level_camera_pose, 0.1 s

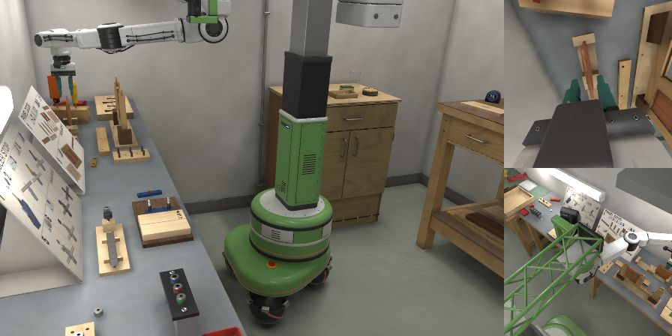R -789 442 1865, 0 100 0, 94 0 35, 34. Base. Camera 622, 1 38 92, 100 -4 0
R303610716500600500594500535034 B500500500

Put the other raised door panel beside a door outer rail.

R303613716
